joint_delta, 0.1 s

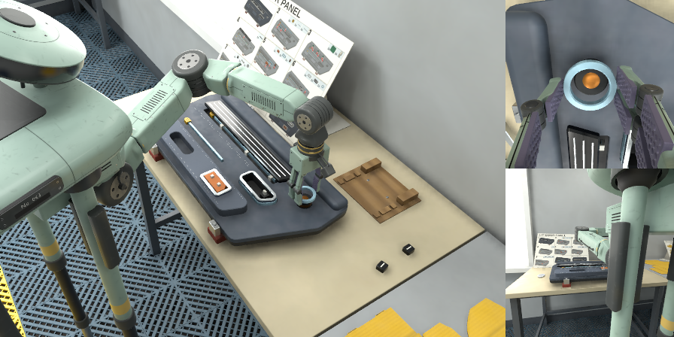R joints -9 105 83 101 74 93 15, 587 -340 920, 0 0 -100, -95 32 0, 54. Torso joints 619. Base. Camera -243 -817 1903, 57 45 -69, 62 -79 0

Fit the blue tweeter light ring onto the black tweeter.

R500498503503503497498491 B500500500
